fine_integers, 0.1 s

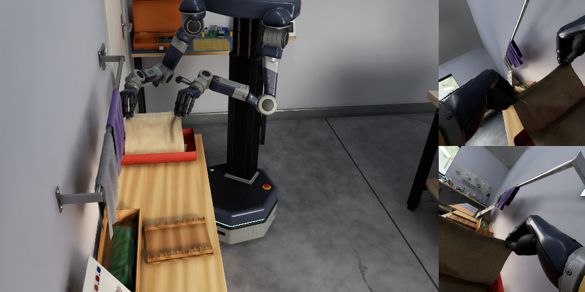R 645 -186 192, 64 37 -67, 64 22 73, 0, tips 15 42 125, 22 53 126, 4 49 127, -12 47 122, -28 49 109. L 542 -25 192, 74 0 -68, -67 -13 -73, 0, tips 12 -42 124, 21 -51 126, 3 -51 126, -13 -47 121, -28 -49 109. Base. Camera 1896 826 1057, -76 -37 -54, -45 89 1
64532,-18650,19181,14382,21465,10244,0,1506,4210,12490,2161,5258,12626,364,4914,12694,-1221,4727,12191,-2798,4892,10948,54197,-2502,19221,-18577,16299,-8124,0,1248,-4204,12444,2055,-5095,12553,282,-5073,12648,-1293,-4667,12140,-2807,-4911,10912,0,0,0

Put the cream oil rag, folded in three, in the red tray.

63159,-19456,17740,14688,21793,9885,0,1662,5823,11924,2037,4356,12277,447,4233,12336,-1222,4723,12192,-2790,4889,10948,52826,-3303,17816,-18874,16510,-7899,0,1679,-5670,11896,1980,-4190,12192,437,-4371,12280,-1293,-4661,12140,-2791,-4957,10908,2,-1,1
